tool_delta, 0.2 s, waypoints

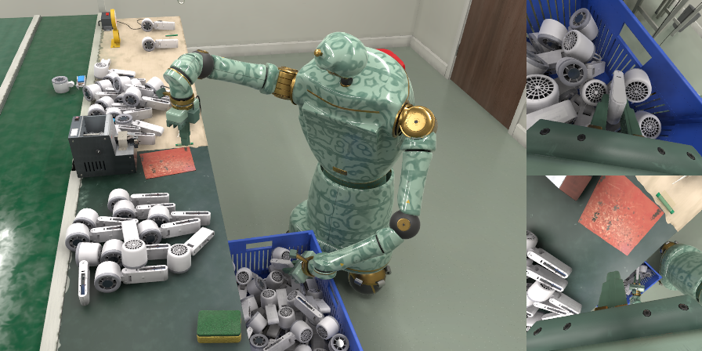R -210 802 1235, 0 100 0, 39 0 92, 0. L 128 1328 1220, -51 66 55, 56 -23 79, 19. Camera 1685, 2 60 80, 100 -3 0

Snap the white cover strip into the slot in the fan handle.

R500500500500500500501 L500500500500500500498
